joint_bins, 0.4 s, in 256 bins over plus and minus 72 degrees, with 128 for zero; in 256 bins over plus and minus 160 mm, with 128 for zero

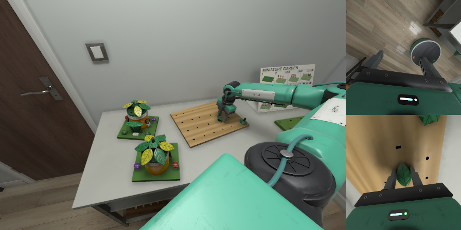R joints 72 97 -91 99 -91 71 -73, 392 -661 36, 0 0 -100, -96 26 0, 40. L joints 31 114 -18 121 116 -91 21, 359 502 314, 0 0 -100, 0 -100 0, 110. Torso joints 597. Base. Head -38 42. Camera 118 -52 595, 58 -46 -67, -61 -79 0

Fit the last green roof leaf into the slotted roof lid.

129 129 130 128 128 130 128 68 128 128 128 128 128 128 128 255 128 128 128 128 128 128
